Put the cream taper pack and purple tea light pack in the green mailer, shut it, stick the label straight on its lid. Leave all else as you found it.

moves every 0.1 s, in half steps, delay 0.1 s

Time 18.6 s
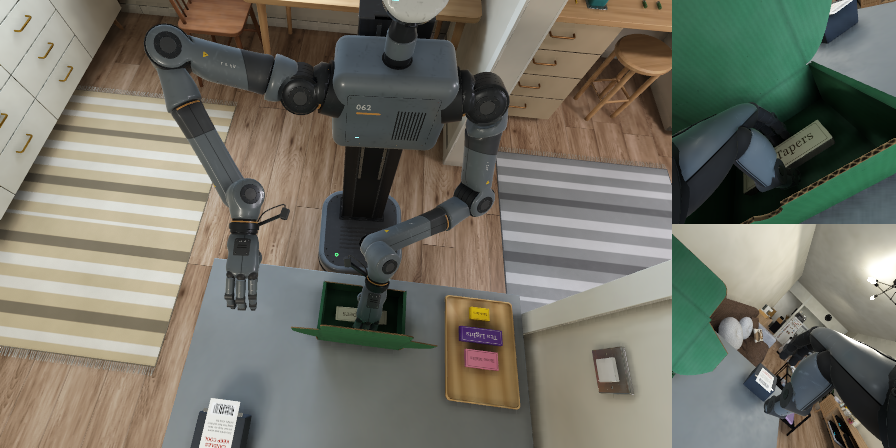C565 R453701302493585448502448415064t517506624i527587625m506587625r484588621e414636418 L521763299489599496513505599048t516486623i526421625m506421624r484420621e604724375

L500446500
L501422502e501488479
L504406501e501484473
L524410498e511486478
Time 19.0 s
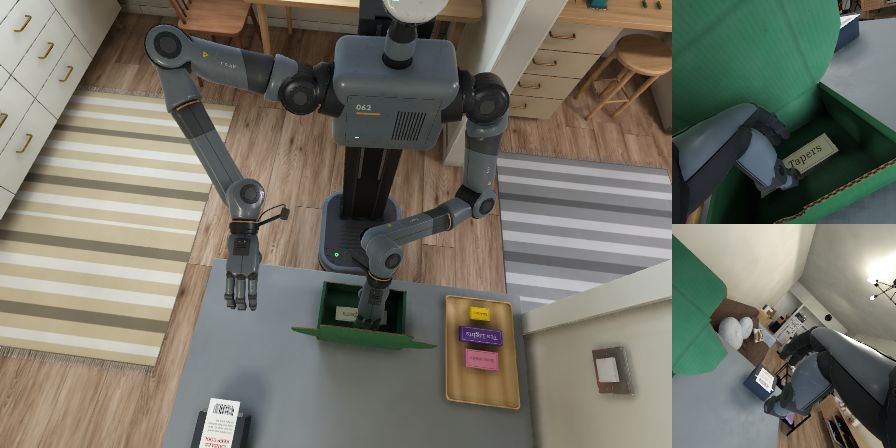C565 R453701302493585448502448415064t517506624i527587625m506587625r484588621e414636418 L521747299489599496513506599048t516486623i526421625m506421624r484420621e605722372

R504498501 L549426497e526488491
R523488500500502500500 L577456494
R546478500499504498500 L595484491
R568470498501506496500 L605498490
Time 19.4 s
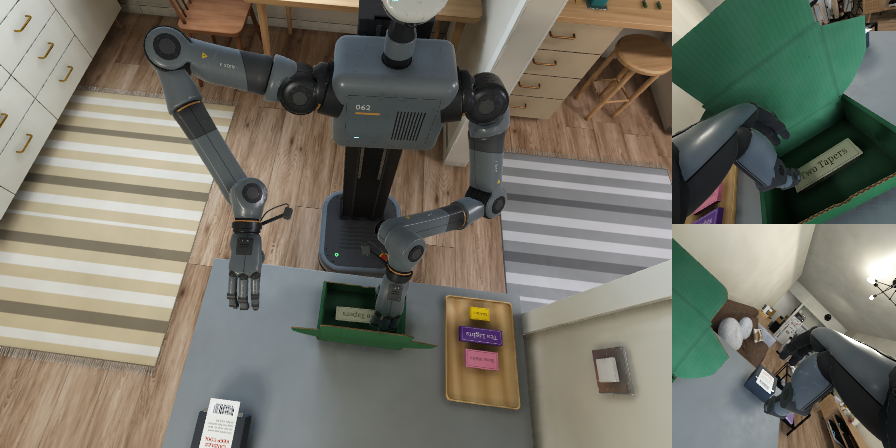C565 R458698302493585448500448415064t517506624i527587625m506587625r484588621e413639417 L536737298489599496513506599048t517486623i526421625m506421624r484420621e614720373

R576464498501506496500 L603500491
R570466498501506498500 L591502490
R562472498501506498500e494574448 L576502492
R561474496501504498500e502610439 L576504490e549484526
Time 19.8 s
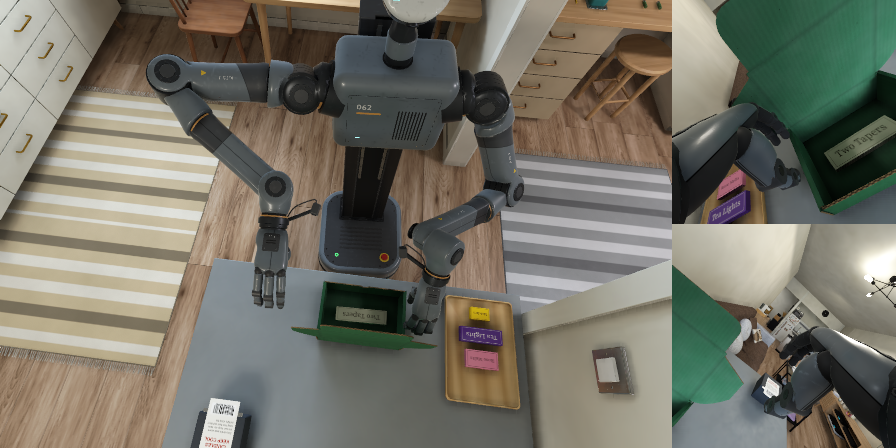C565 R474691301493586449495449414064t517506624i527587625m506587625r484588621e410653407 L557737295489599496513505599048t517486623i526421625m506421624r484420621e627719381

R565472488499506496500e516618421 L586508487e552478531
R573472480501506496500 L597516484
R581474472501504498500 L601524483
R582480465499504498500 L600528479
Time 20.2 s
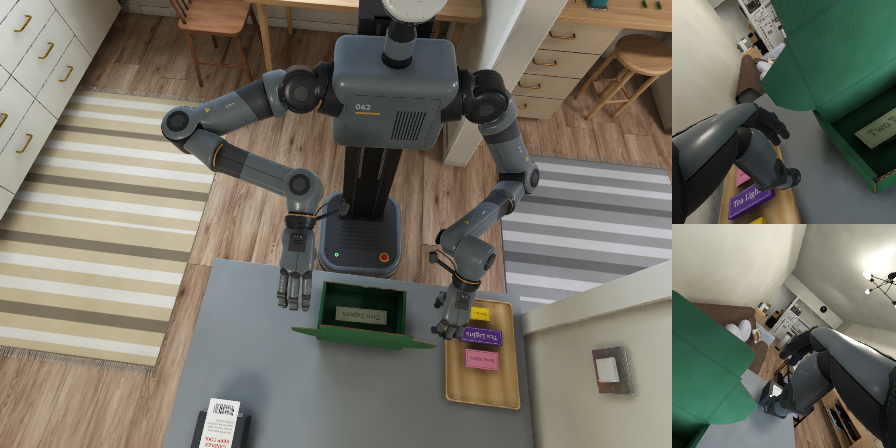C565 R489685297494587450490450414064t517506624i527587625m506587625r484588621e417674387 L577740292489599496513505599048t517486623i526421625m506421624r484420621e638714388

R580486458 L596534478
R574488453 L593538477
R569492448500500500500e566504422 L589538476
R562496448e559498436 L583536477
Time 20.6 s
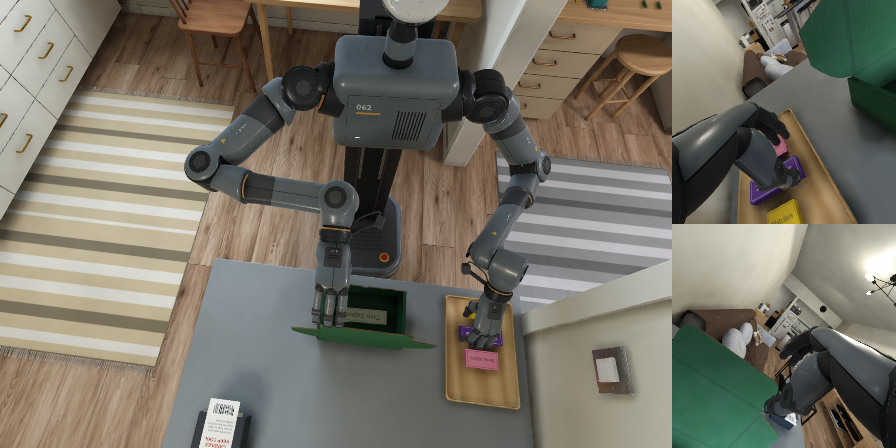C565 R506683287493587450489450414064t517506624i527587625m506587625r484588621e431679367 L597748287489599496514505599048t517486623i526421625m506421624r484420621e644710394

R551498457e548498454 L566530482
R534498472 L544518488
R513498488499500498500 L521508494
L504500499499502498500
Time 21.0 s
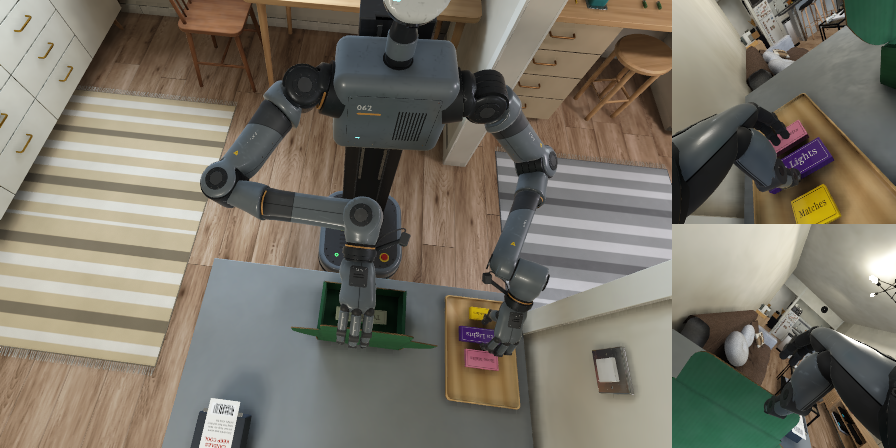C565 R514683280493587451489450414064t517506624i527587625m506587625r484588621e439678359 L608753284489599497513505599048t517486623i526421625m506421624r484420621e646708394

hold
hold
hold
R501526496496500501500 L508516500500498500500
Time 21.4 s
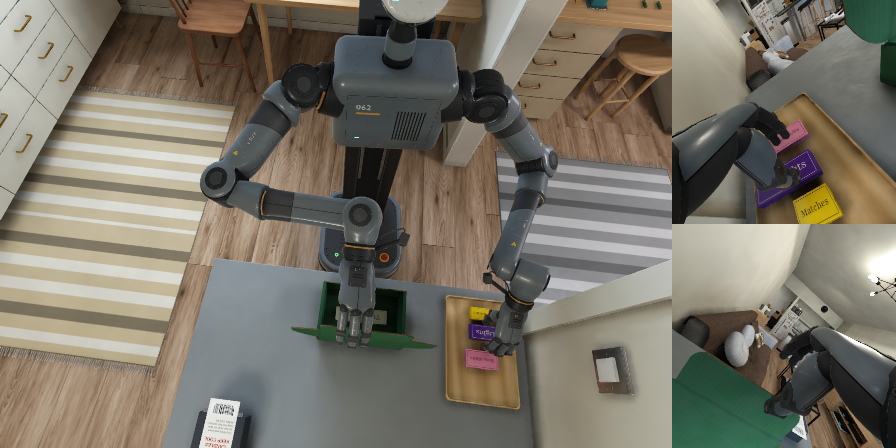C565 R514683280493587450489450414064t517506624i527587625m506587625r484588621e439678360 L608752284490599496514505599048t517486623i526421625m506421624r484420621e646708394

R498556492492500502500 L515530500
R499576490490500501500 L513534503
R499582488488500501500e497536519 L506532500
R497574490486500502500e496528518 L502534501
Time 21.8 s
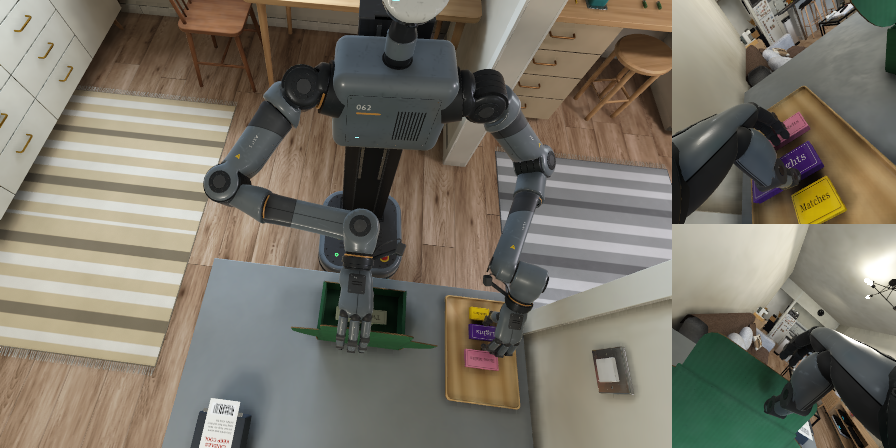C565 R514697278492583444489444418064t517506624i527587625m506587625r484588621e438685363 L610759284490599496514505599048t517486623i526421625m506421624r484420621e645710395

R499556496486500502500 L500528500
R499534502484500500500 L500524500
R500516506482500501500
R501508510480500503500 Lm500499501
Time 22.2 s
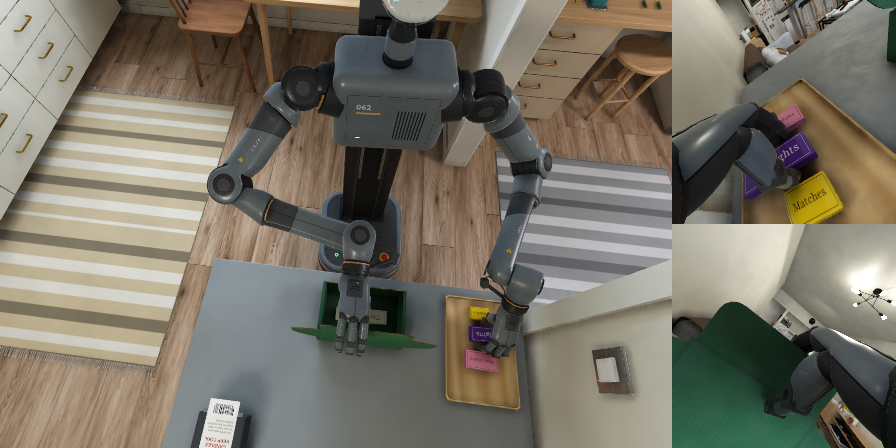C565 R514705278491575434490434426064t517506624i527587625m506587625r484588621e438690366 L610763284490599496514505599048t517486623i526421625m506422624r484420621e644711395

R501506512480500503500
R501506512480500501500
R504506514478498502500 L500502500m500499500
R502506516478500504500e498506507
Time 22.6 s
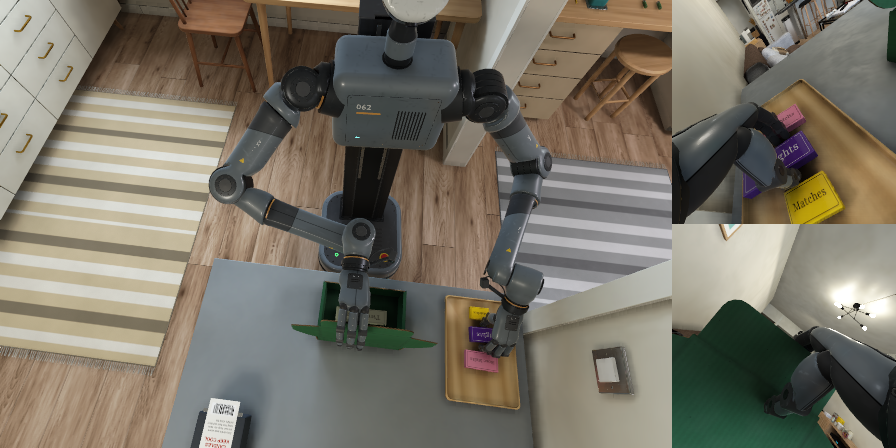C565 R514706280490563423492422438065t517506624i527588625m506587625r484588621e437693369 L610763284490599496514505599048t517486623i526421625m506421625r484420621e644711395

R500508516478500504500e499506504
R502508514476500502500t500500499e502510506 Lm500499500
R502510516474500503500e504512505
R501516518474500505500i500498500 Lm500499500
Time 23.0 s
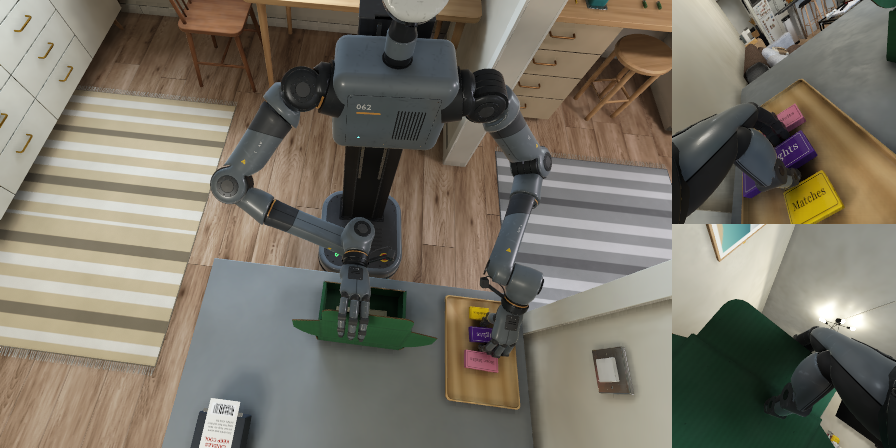C565 R515706284489547412494412453065t517506624i527589625m506587625r484588621e438695370 L610763284490599496514505599049t517486623i526421625m506421625r484420621e644711395

R502522522474502505500
R502536531474502503500
R503550534476500504500i500495500
R502560529485500504500i499493501
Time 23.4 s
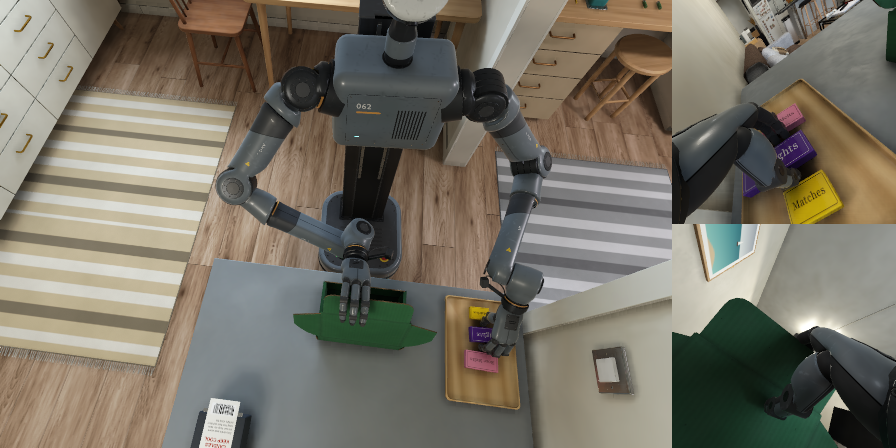C565 R516709292488528405495404472067t517506623i528593624m506587625r484588621e439699372 L610763284490599496514505599049t517486623i526421625m506420624r484420621e644711395

R498562517491502505500i499491501 Lm500501500
R499538504i499493501
R500514500i499495501
R498504499e501494496
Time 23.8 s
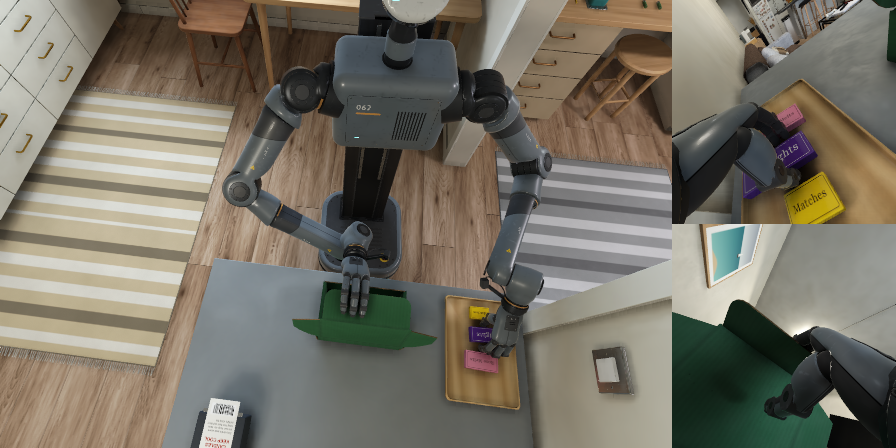C565 R516717294488524404497403477064t517506623i527587625m506588625r484588621e441703373 L610763284490599496514505599048t517486623i526421625m506421624r484420621e644711395

hold
hold
hold
hold
R499500498500500500500
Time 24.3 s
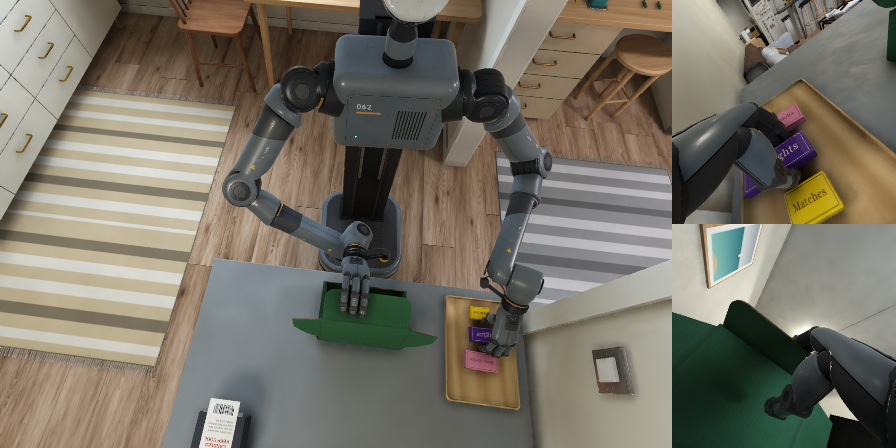C565 R516717295488523404497403477064t517506623i527587625m506588625r484588621e441702373 L610763284490599496514505599048t517486623i526421625m506421624r484420621e644711395

Ri500497500
hold
hold
R500500500500500500500i500498500
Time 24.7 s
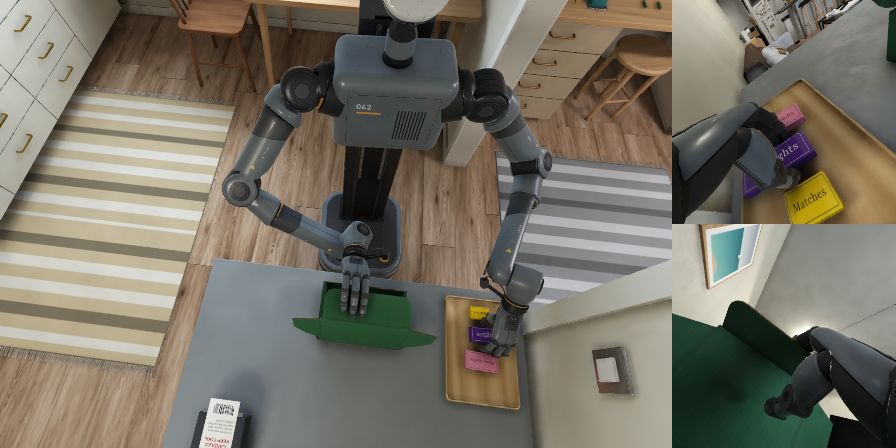C565 R516716295488523403497403477064t517506623i527586625m506587625r484588621e441702373 L610763284490599496514505599048t517486623i526421625m506421624r484420621e644711395

hold
Ri500499500
hold
Rt500498500i500502500m500502500r500502500 Lt500496500i500503500m500503500r500504500
Ri500502500 Lt500495500i500505500m500505500r500505500
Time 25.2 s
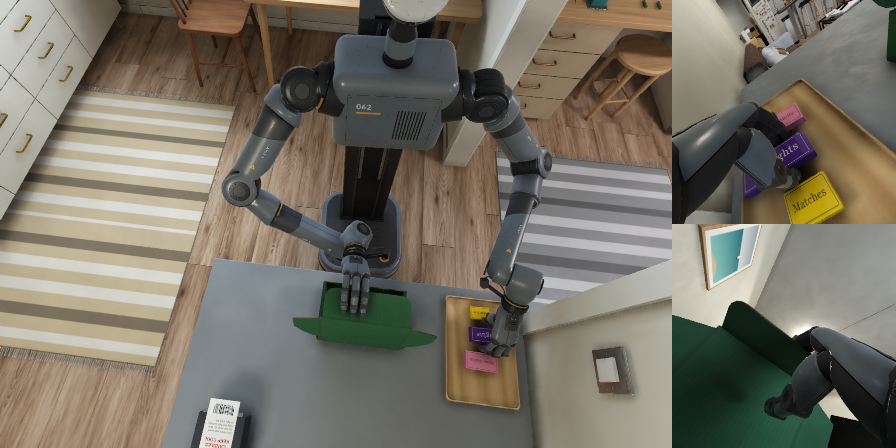C565 R516716295488523403497403477064t517506623i527586625m506588625r484588621e441702373 L610763284490599496514505599047t517485623i526422625m506422624r485421621e644711395

Ri500502500 Lt500495500m500505500r500505500
Ri500501500 Lt500496500i500505500m500505500r501506500
Ri500501500 Lt500501500i500501500m500505500r501506500
Lt500499500m500500499
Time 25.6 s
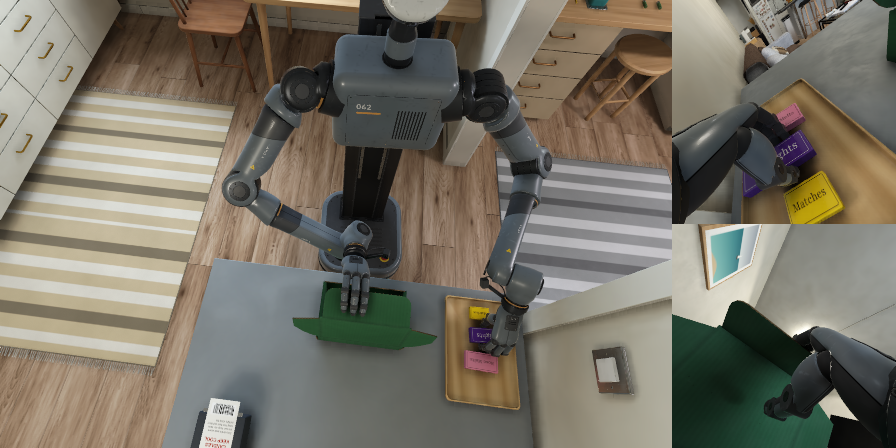C565 R516716295488523403497403477068t517505623i527590625m506589625r484590621e441702373 L610763284490599496514505599040t517483624i526426625m506427625r485428622e644711395

Lt501494499i500502499
Lt501489498i500504499m500500499
R498498494502500501500i500499500 L500494500t501489498i500505499m500502500r500503499
R496482485513502501500 L500470500t500490499i500506499m500503500r500504499
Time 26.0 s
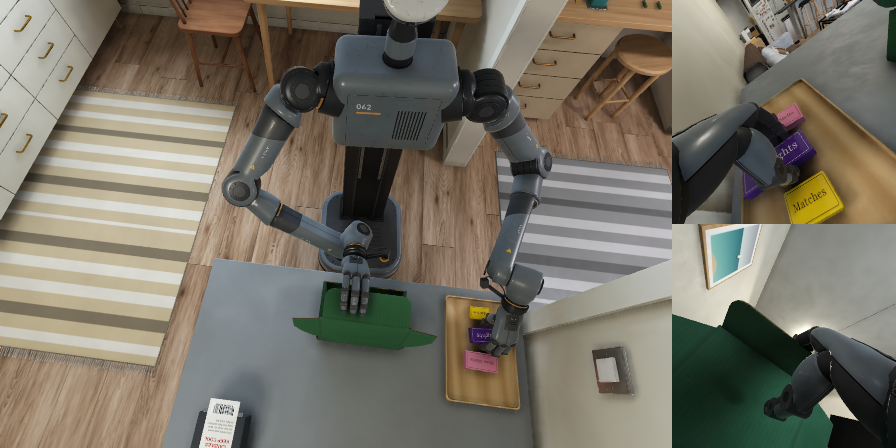C565 R516716295488524404497403476069t517504623i528590625m506589625r484590621e441702373 L610763284490599496514505599038t517481623i526426624m506427624r485429622e644710395

R493464475522502498500i500498500 L492446502
R491456465532500495500 L469430508
R477458463536500494500 L443430518
R442470478530500496500e449454518 L421444522
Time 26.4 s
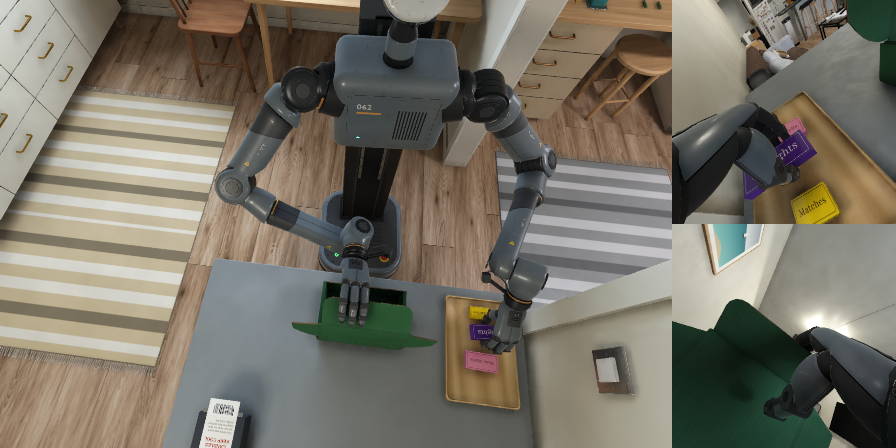C565 R513709288488545412494411455068t517504623i527589624m506589625r484590621e436697372 L604749286490599496513505599038t517482624i526427624m506428624r485430621e646709395

R410482496522500498500e428442540 L407460523
R390492507516500498500e421436561 L401464525
R385498511512500497500i500501500e428432569 L402466527
R385502504513502494500e440428568 L401472525
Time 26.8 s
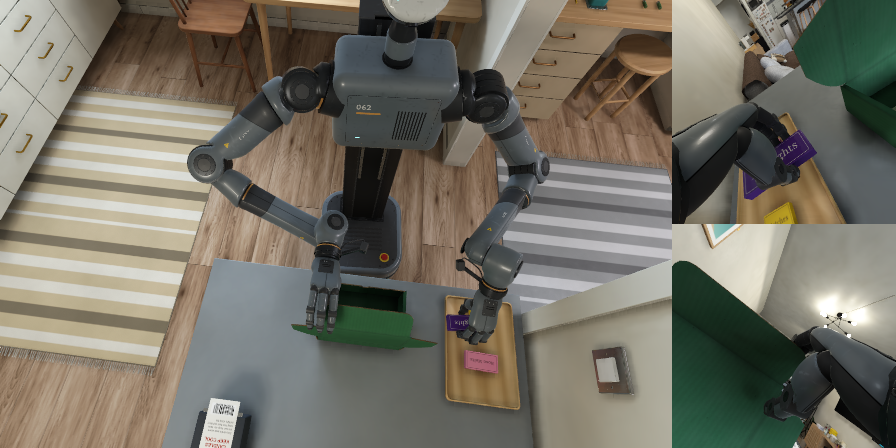C565 R491707288489557419492418443068t517504623i527589625m506589625r484590621e420683384 L583741291490599496513505599038t517482624i526427624m506428624r485430621e640713391

R391508495515506488500e456436560 L400480521
R403516479517512479500e474454540 L398484515
R414524465520518474500e487474520 L396490514
R422528459519520470500e495486505 L395494512501500502500
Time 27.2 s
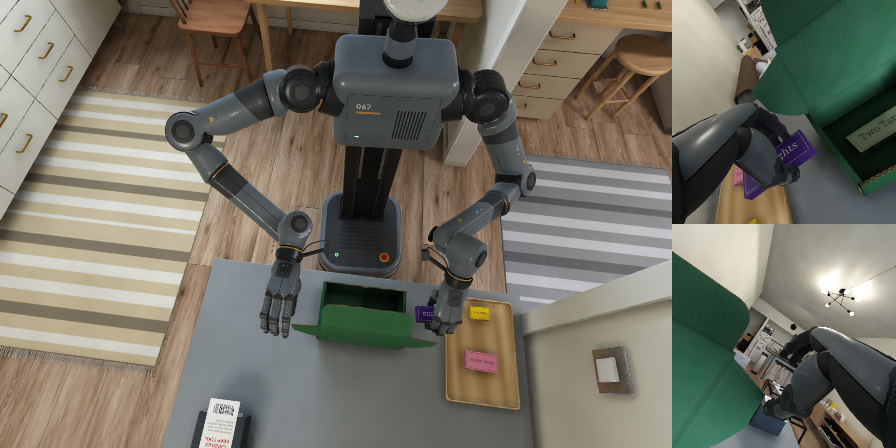C565 R469711285493569428476429434068t517504623i527589625m506589625r484590621e414672394 L561737295490599496513505599038t517482624i526427624m506428624r485430621e630717383

R434528462517518472500 L397498509
R450520470513514478500 L395498512
R468512480508510485500 L395500512
R485506492504506493500 L397504511
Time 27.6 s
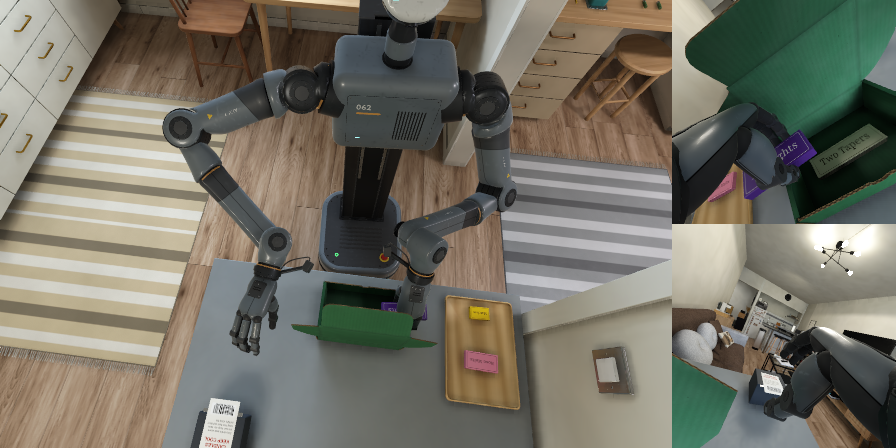C565 R458716278498577436458442431068t517504623i527589625m506589625r484590621e414671394 L538737298490599496513505599038t517482624i526427624m506428624r485430621e615721374

L405510509
L425512506
L449512504
L476508502e485496492
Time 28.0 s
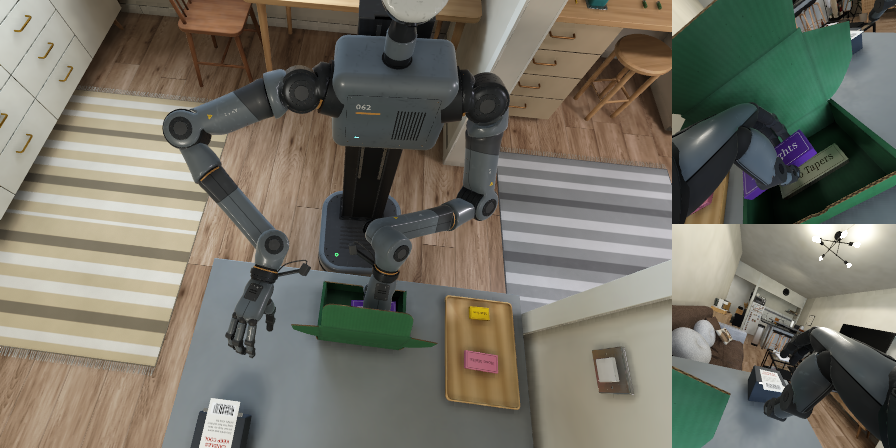C565 R457716278498577436456442431068t517504623i527589625m506589625r484590621e414671393 L521739299490599496513505599038t517482624i526427624m506428624r485430621e603721370

L494504502
R500500500
Lt499490499i500505500
hold
